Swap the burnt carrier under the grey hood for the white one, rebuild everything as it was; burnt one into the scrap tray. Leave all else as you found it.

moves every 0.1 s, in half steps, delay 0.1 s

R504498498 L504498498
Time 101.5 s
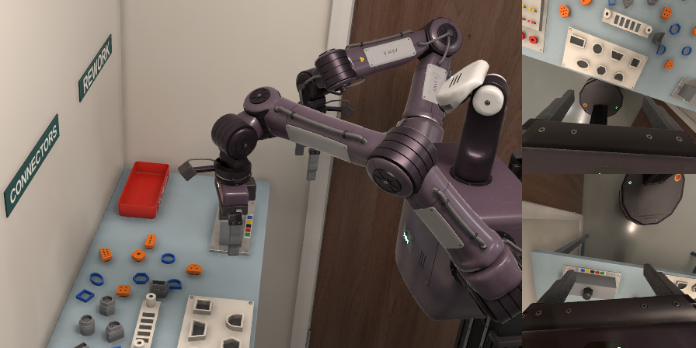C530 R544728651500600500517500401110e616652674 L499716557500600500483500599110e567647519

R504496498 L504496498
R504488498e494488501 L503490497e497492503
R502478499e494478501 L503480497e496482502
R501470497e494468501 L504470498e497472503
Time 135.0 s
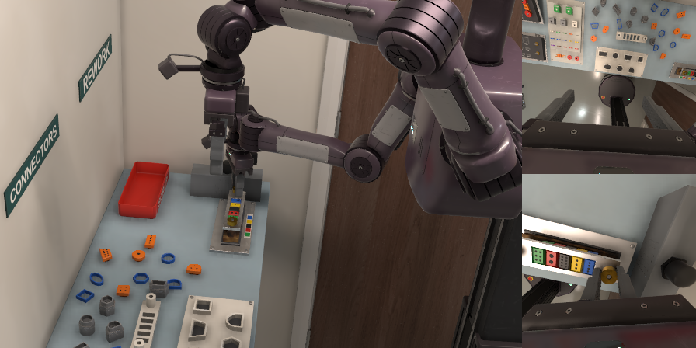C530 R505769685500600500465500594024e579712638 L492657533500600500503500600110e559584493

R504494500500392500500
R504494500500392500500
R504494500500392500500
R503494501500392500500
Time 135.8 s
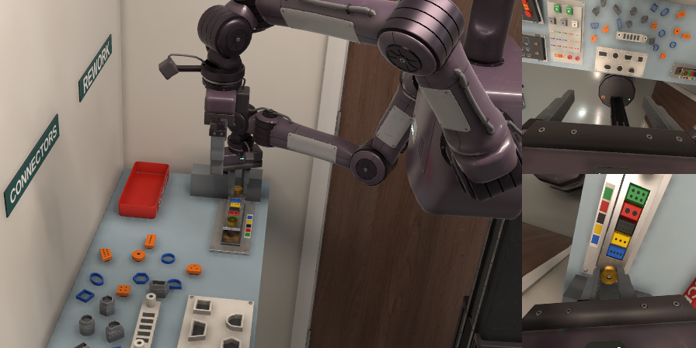C530 R505769684500600500409500458024e583714637 L492657533500600500503500600110e559584493

R502494499500392500500
R502494499500392500500
R502494499500392500500e481490521
R502494499500392500500
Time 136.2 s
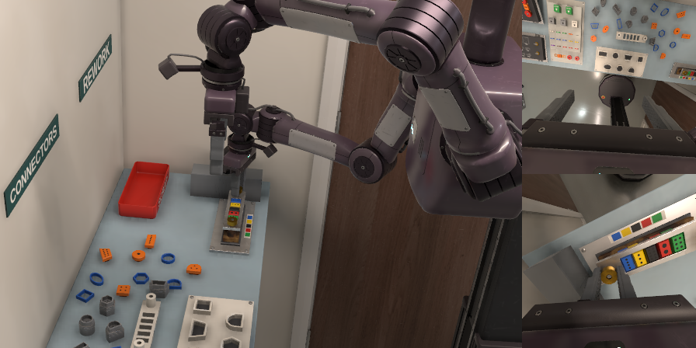C530 R505769685500600500479500402024e581713640 L492657533500600500503500600110e559584493

R502494499500392500500
R502494499500392500500
R502494499500392500500
R502494499500392500500
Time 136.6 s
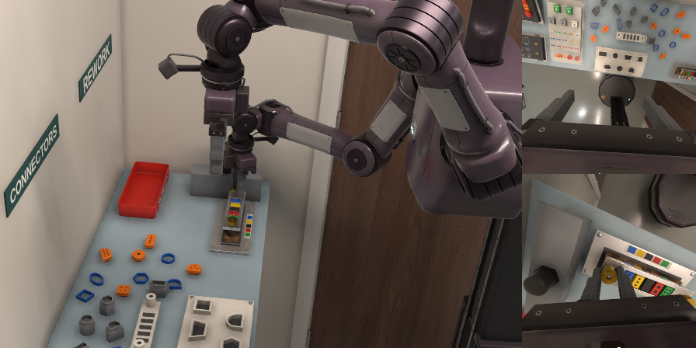C530 R505769685500600500557500418024e578711644 L492657533500600500503500600110e559584493

R501494497500392500500
R501494497500392500500e491490519
R503494497500392500500e497498503
R503494497500392500500e497498503
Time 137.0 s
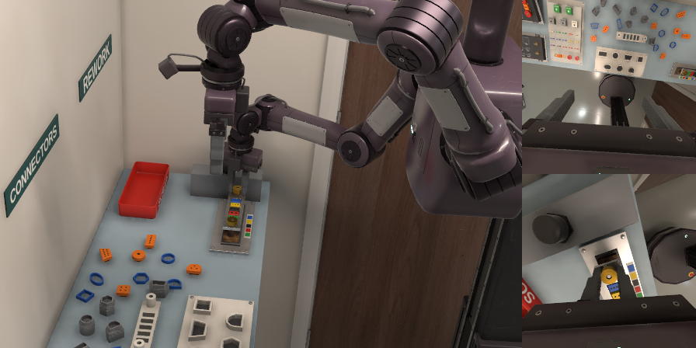C530 R505769685500600500599500487024e577709648 L492657533500600500503500600110e559584492

R503494497500394500500e494496507
R503494497500394500500e495498504
R503494497500400500512e496498502
R504494498500438500500
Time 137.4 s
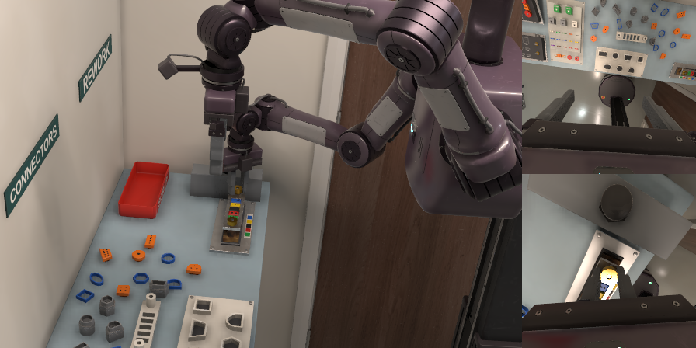C530 R505769685500600500578500563024e577709648 L492657533500600500503500600110e559584492

R504496498500480500500
hold
R504496498500500500500
R503496497
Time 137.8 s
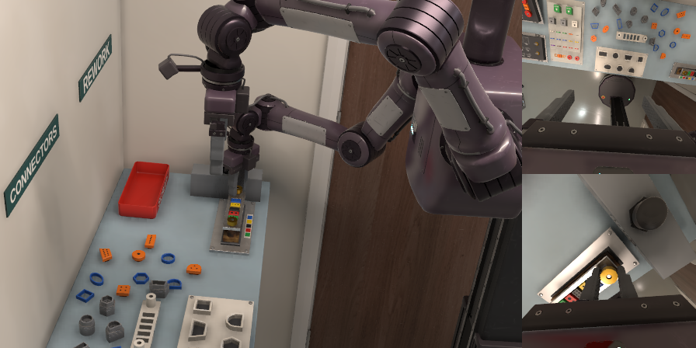C530 R505769685500600500565500576034e577708648 L492657533500600500503500600110e559584492

R503498497500508500500
R501498497500546500500
R501496497500588500500
R503496497500606500500
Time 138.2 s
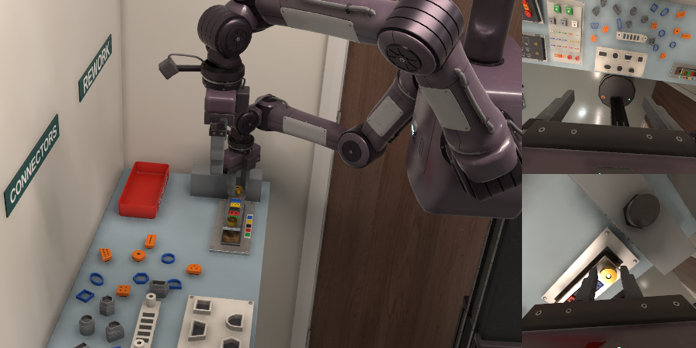C530 R505769685500600500576500565036e577709647 L492657533500600500503500600110e559584493

R504496498500610500500
R503498497500608500500
R503498497502608499500
R502498499502608499500
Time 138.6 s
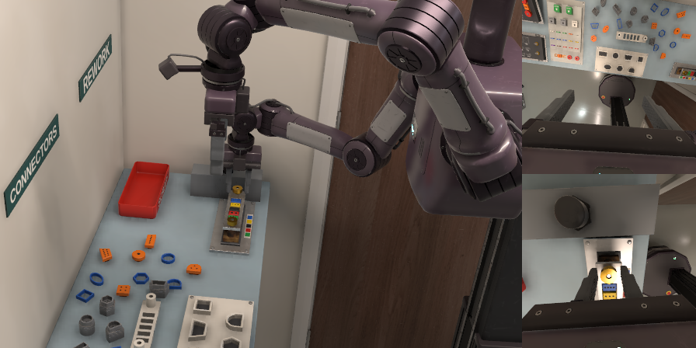C530 R505769685500600499598500478036e580712641 L492657533500600500503500600110e559584493

R502498499501608502500
R501498497501606502500
R504498498500608500500
R504498498500608500500
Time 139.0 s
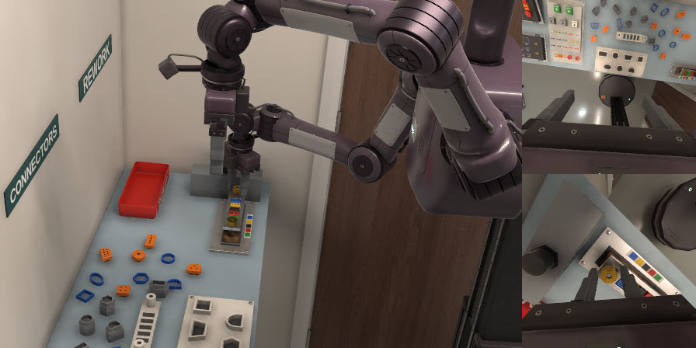C530 R505769685499600500549500413036e583713638 L492657533500600500503500600110e559584493

R501498497500608500500
R501498497500608500500
R502498499500608500500
R502498499500608500500
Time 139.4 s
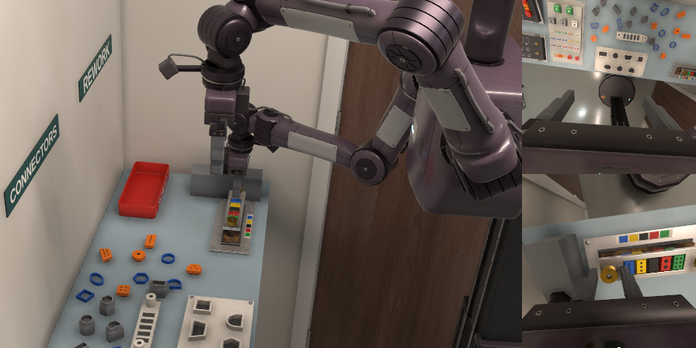C530 R505769685499600500478500402036e583714637 L492657533500600500503500600110e559584493

R502496499500608500500
R502496499500608500500
R502498499500608500500
R504498498500608500500
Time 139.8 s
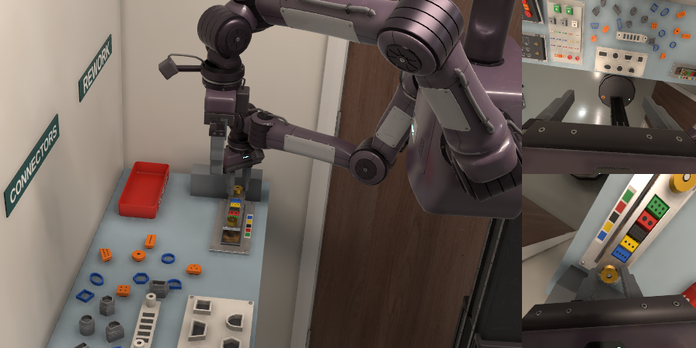C530 R505769685500600500413500451036e582713637 L492657533500600500503500600110e559584493

R504498498500608500500
R502498499500608500500
R502498499500608500500
R502498499500608500500
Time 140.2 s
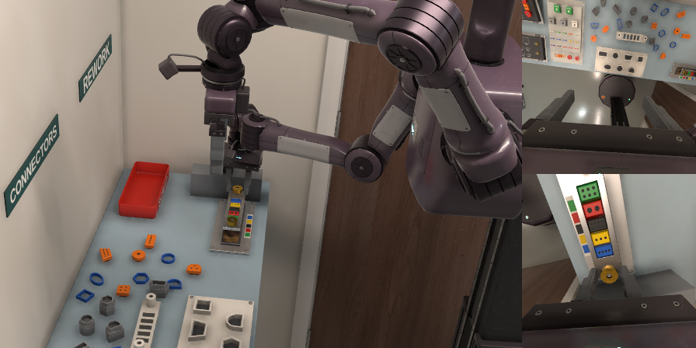C530 R505769685499600500405500532036e578712638 L492657533500600500503500600110e559584493

R502496499500608500500
R503498497500608500500
R503498497500608500500e469486498
R503498497499610498500e481492502
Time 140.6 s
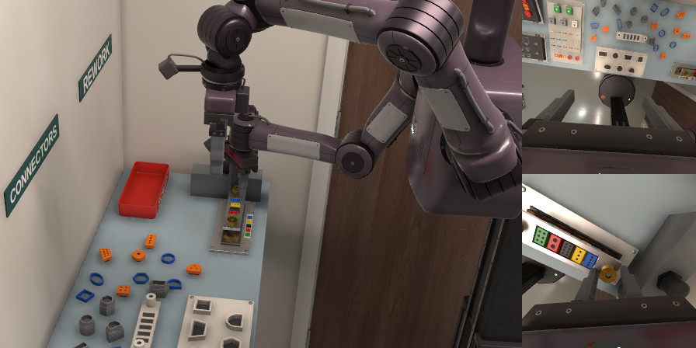C530 R505769685499600500460500592036e572709638 L492657533500600500503500600110e559584493

R502496499499608498500e493496503
R503496501500608500500e496498500
R504498498500602500500e495498498
R503498497500562500500
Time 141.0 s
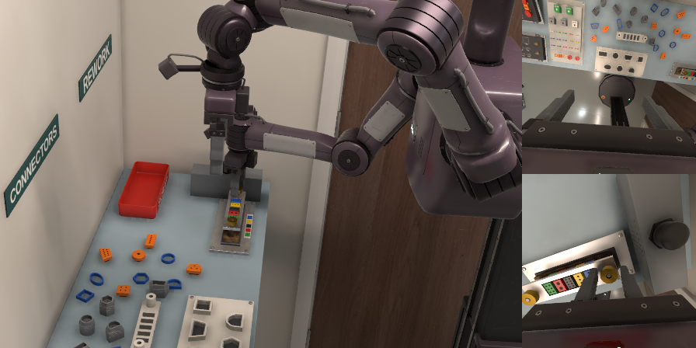C530 R505769685500600500542500591036e571709639 L492657533500600500503500600110e559584493

hold
hold
R504498498500500500464
hold
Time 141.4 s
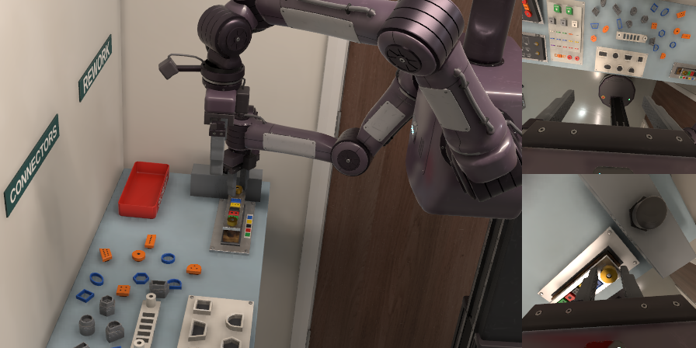C530 R505769685500600500565500576036e571709639 L492657533500600500503500600110e559584493

hold
hold
hold
hold
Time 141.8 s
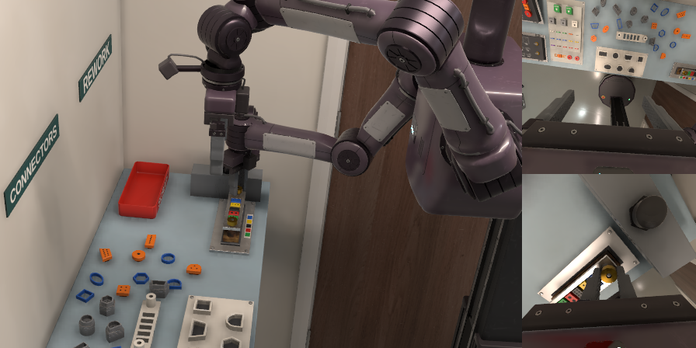C530 R505769685500600500565500576024e571709639 L492657533500600500503500600110e559584493

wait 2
R502498499501454502500
R502498499501408502500
R502498499500392500500
R502498499500390500500
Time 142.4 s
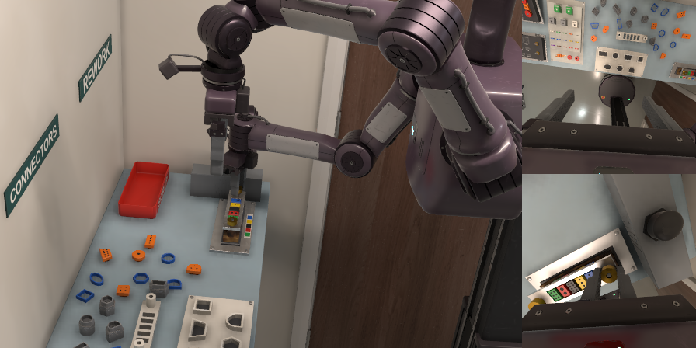C530 R505769685500600500536500593024e574710639 L492657533500600500503500600110e559584493

R502498499501390502500
R502498499501390502500
R502498499500390500500
R502498499500390500500
